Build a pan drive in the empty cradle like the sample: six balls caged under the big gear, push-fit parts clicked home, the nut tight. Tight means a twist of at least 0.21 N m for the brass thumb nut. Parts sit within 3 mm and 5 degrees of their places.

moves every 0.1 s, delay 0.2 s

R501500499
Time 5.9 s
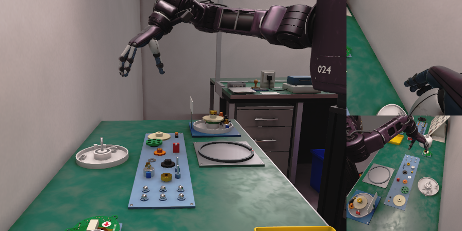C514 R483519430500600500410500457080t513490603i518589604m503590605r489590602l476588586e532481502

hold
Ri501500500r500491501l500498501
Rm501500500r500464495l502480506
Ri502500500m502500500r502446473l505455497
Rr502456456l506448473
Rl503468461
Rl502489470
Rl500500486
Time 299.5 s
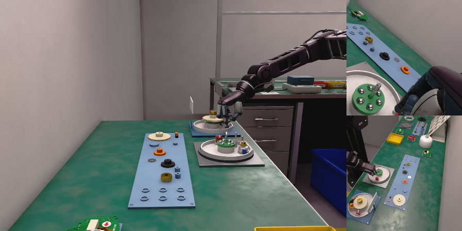C514 R546564464487597482405483476000t518537568i515541605m505536563r492534556l481533550e633502494

R504503496
hold
R500500498
hold
hold
R499502499
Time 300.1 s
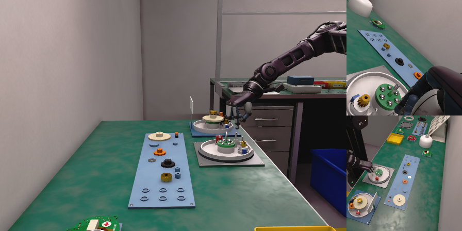C514 R552565461489597480408483465000t518537568i515540604m505536563r492534556l481533550e635497493

R500504499
R500505498
R500504498
R499505498
R499507499
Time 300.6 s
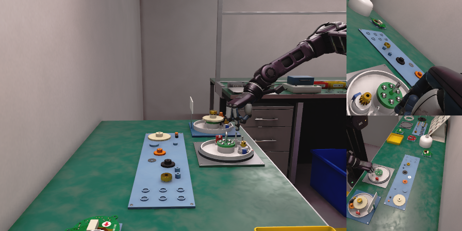C514 R552566461489597480408483465000t518537568i515540604m505536563r492534556l481533550e635498493

R500509499
R501512499
R501512499
hold
hold
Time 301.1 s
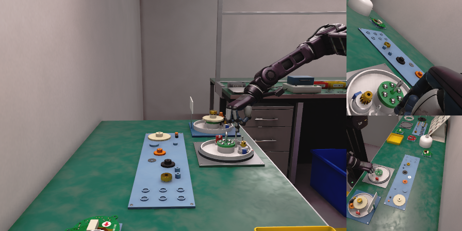C514 R551567461487597480408481465000t518537568i515538604m505536563r492534556l481533550e634499494

R500505500
R501499499500499498500i499503501
R502495497500495498500i499503501
R504491493500491499500i499503501
R505492489500488500500i500501500
R506496488500486500500i500499500
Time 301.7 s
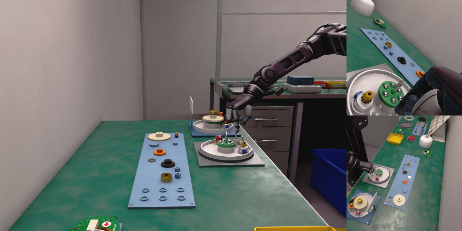C514 R552567461490597480409483463000t518537568i514540605m505536563r492534556l481533550e634499493

R506502489500486500500
R505505491500489500500
R503504494500493500500
hold
hold
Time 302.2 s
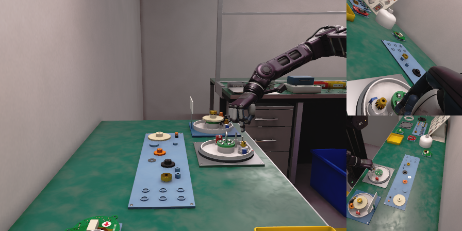C514 R555566456494597478419483444000t518537568i514541605m505536563r492534556l481533550e634501494

hold
R499502500500501500500
R499504501
R500505501
R500505500
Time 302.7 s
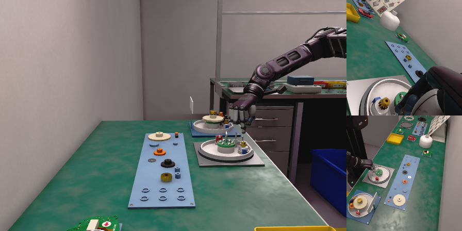C514 R555567456495597478420483443000t518537568i514541605m505536563r492534556l481533551e634502494

R499505499
R499506498
R500509499
R500512499
R501512499
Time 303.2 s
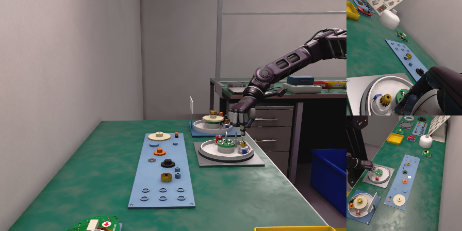C514 R555569456494597478420482443000t518537568i515539604m505536563r492534556l481533550e633503494

R501512499
Ri499503501
Ri499504501
hold
R501508500
R501503500i499503501
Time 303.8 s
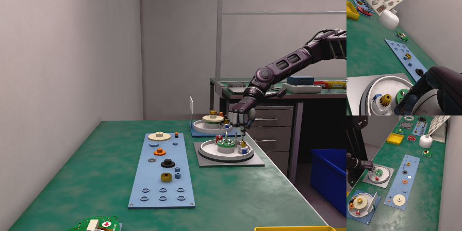C514 R555569456493597478420481443000t518537568i515538604m505536563r492534556l481533551e633504494

R501498497500497499500i499504502
R499493493500493499500
R498492489500489500500i500501500
R497495486501487500500i500499500
R498501486500486500500i500498500
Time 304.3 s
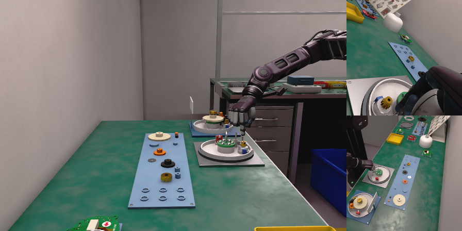C514 R555567455496597478423482438000t518537568i514543605m505536563r492534556l481533550e633504494

R498505488500488500500
R499506492500491500500
hold
hold
hold
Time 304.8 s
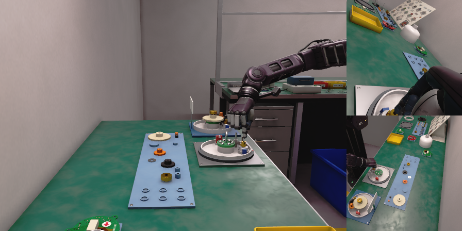C514 R554569450500597477437483424000t518537568i515539604m505536563r492534556l481533550e629512494

R499501499
R499503500
R499504500500499500500
R500504499
R500505498
R500507499
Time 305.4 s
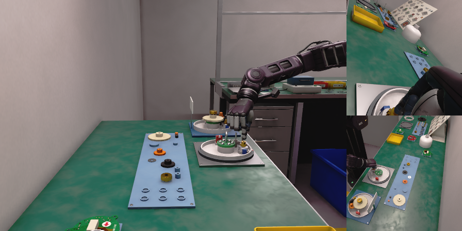C514 R554570450500597477438482424000t518537568i515539604m505536563r492534556l481533550e628513494

R500509499
R500511500
R500511500
hold
hold
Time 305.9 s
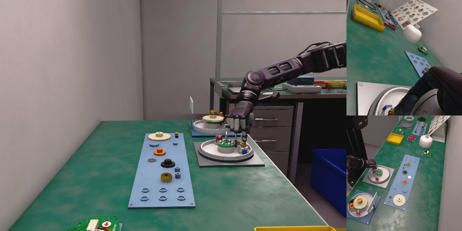C514 R554571450500597477438482424000t518537568i515538604m505536563r492534556l481533550e628515493

R500501500
R500494500
R500493500i499503501
R500494499i500502501
Ri500501500
hold
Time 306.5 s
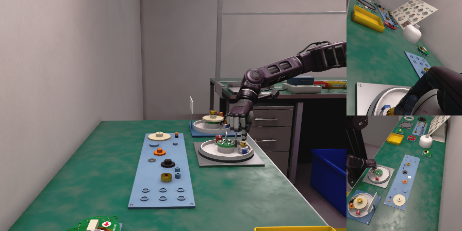C514 R554570450500597477438482424000t518537568i515539604m505536563r492534556l481533550e628514494

hold
Rt500500502i499503501
Rt499498515i498515504
Rt498484532i498532503l501500500
Rt496464534i499541499
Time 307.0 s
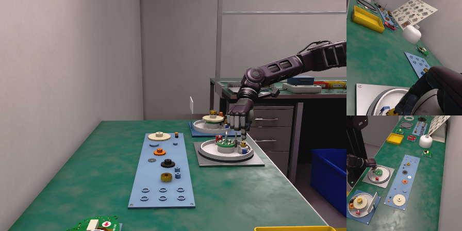C514 R554569450500597477438482424000t518537569i514542605m505536563r492534556l481533550e628513494

Rt496456521i500535496
hold
Rt499482498
hold
Rt500497499
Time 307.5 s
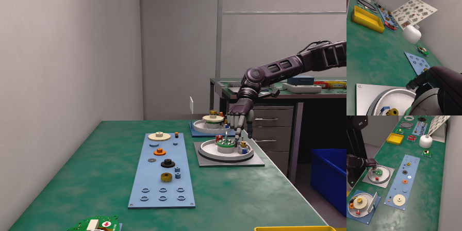C514 R554569450500597477438482424057t513492604i513589604m505536563r492534556l482533551e628513494

R499496498
R496489498501500500500
R487482495502501500500t500508500i500491501
R475480490504501500500t500514496i500488497
R462482485505500500500t500516489i500488493
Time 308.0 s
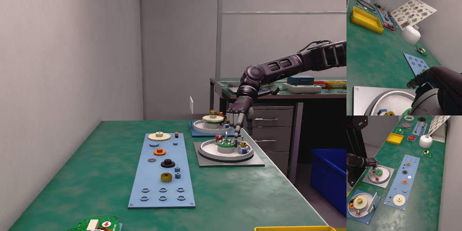C514 R553566450500598478438483423060t513490603i513589604m505536563r492534556l482533551e628513494

R454486482505500500500t500513488i500488487
R449492480505500500500t500511491i500490490
R449496480505500500500t501511496i501490494
R448500480505501500500i501494499
R449504480505501501500t500503499i500496499m500500499r500500499l501500499e449509475
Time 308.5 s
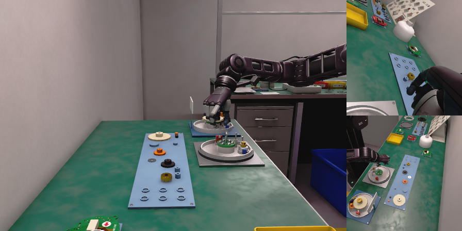C514 R532560443501599486438489423027t513512592i513567592m505536563r492534556l482533551e610526489

R449509480506500501500t500502500i500496500m500501500r500499500
R450513481506500501500t500500499
R455519482505500501500t500501500
R462526485505501501500t500499500i500498500
R474528489504501501500t500502499i501496498m500500499r500501499l500500499
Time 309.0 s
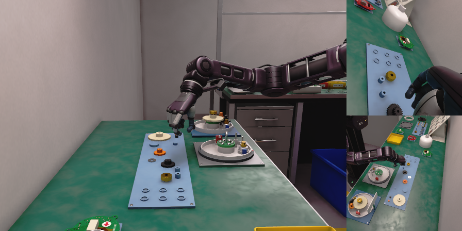C514 R506564433501600495437497422018t514518590i514560592m505537562r492533556l482533550e583532475

R485525494503500501500t500501500i500499500m500499500r500501500l500500501
R495518498502500501500i500501500l500500501
R499509500
hold
hold
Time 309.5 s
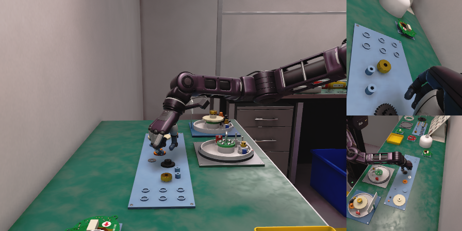C514 R496575430501600500437500422016t513519590i514559591m505536562r492534556l482533550e573535465

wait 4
R502499499
hold
hold
hold
R502506500
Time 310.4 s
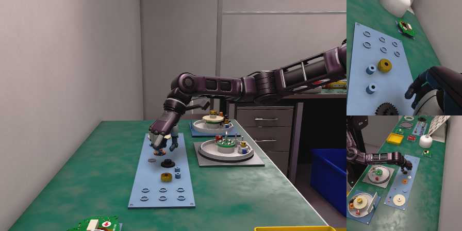C514 R497575430500600500437500422016t513519591i514560591m505536562r492534556l482533550e573535465

R503512500
R503516500501500501500
R501514499
R500510499
R501506499
R501503499500500500500
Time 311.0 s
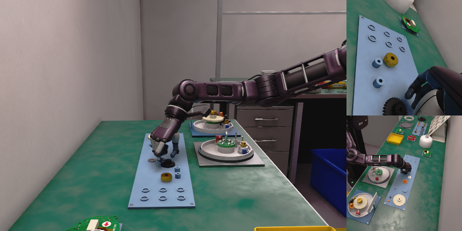C514 R497580430500600500437500423016t513519591i514560591m505536562r492534556l482533550e575538465

hold
hold
Rt501505500i500495500
hold
Ri501495500
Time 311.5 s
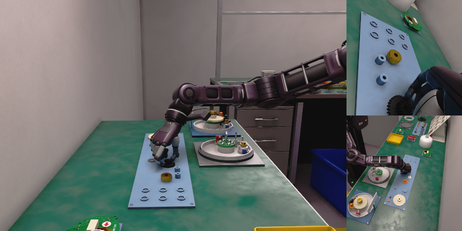C514 R497582430500600500437500422016t513519591i514560591m505536562r492534556l482533550e575539464

Ri501495500
Rt500501500i500495500
Rt500502500i500495500
Rt500503500i500495500
Rt500500499i500499499
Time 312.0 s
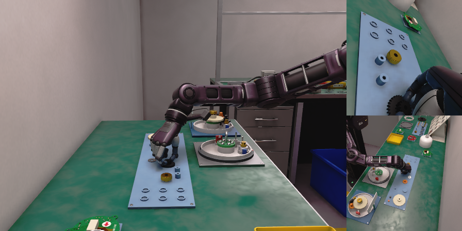C514 R497582430500600500437500422007t514524591i515552592m505536562r492534556l482533550e575539464

Rt501502498i501497498m500501499r500500499l500500499
Rt501505497i501495497m500500497r500500497l500500498
Rl501500498
Rt500505499i501494498m500500497l501500498
Rm500500497r500500498l501500498
Rt500505498r500500498
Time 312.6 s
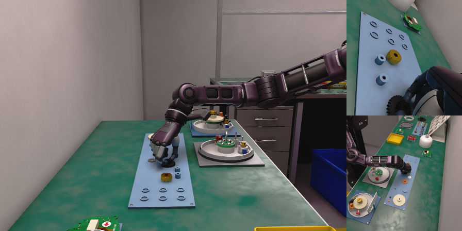C514 R497582430500600500437500422005t515525590i515550591m505536560r492534553l482533549e575539464

Ri501494497m500500497r500500498l500500498
hold
R501495499m500500497r500500498l500500498
R501487500
R506477502
